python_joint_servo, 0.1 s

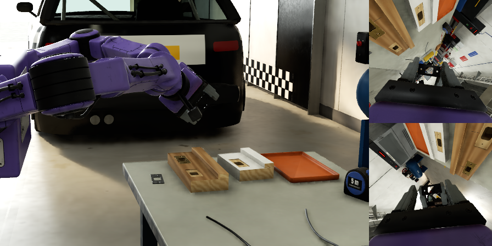R joints 121 56 67 121 74 29 141, 543 -55 1032, 58 67 -47, -65 2 -76, 71. L joints 106 47 79 113 77 28 133, 557 -5 1022, 50 -75 -44, 65 -2 76, 56. Torso joints 655. Camera 267 -1461 1316, 16 96 -22, 99 -16 1
right.servo_j([2.109, 0.973, 1.169, 2.107, 1.294, 0.504, 2.457])
right.gripper.move(0.071)
left.servo_j([1.853, 0.823, 1.385, 1.964, 1.338, 0.494, 2.326])
left.gripper.move(0.056)
torso.move(0.655)

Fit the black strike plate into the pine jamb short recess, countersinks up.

right.servo_j([2.099, 0.940, 1.174, 2.093, 1.261, 0.500, 2.501])
left.gripper.move(0.046)
